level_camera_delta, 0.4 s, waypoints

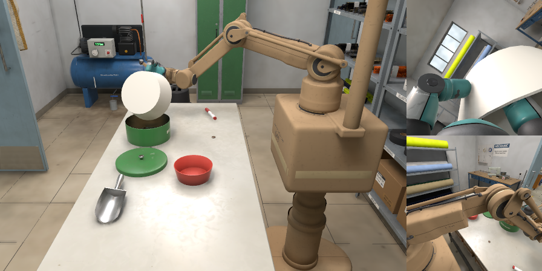R -237 376 1338, -32 -30 -90, -10 95 -28, 1, tips 0 -16 108, 8 4 109, -7 4 109. Camera 663, 0 45 89, 100 0 0

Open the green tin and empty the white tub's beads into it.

R514478359552493484499t500509492i486492482m514492482
